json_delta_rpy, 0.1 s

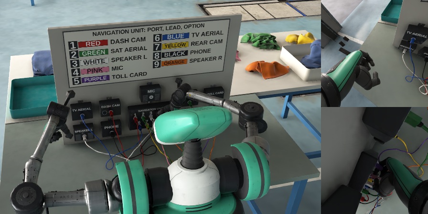R 659 -48 131, 29 79 -54, 3 -57 -82, 0, tips 9 36 106, 19 56 110, 6 46 63, -10 44 55, -22 42 50. L 457 388 250, 10 -40 -91, -62 -74 26, 10, tips 17 -29 106, 18 -65 108, 6 -44 74, -10 -40 66, -21 -39 59. Base. Camera -833 367 1272, 79 -23 -57, -25 -97 3

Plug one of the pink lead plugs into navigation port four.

{}
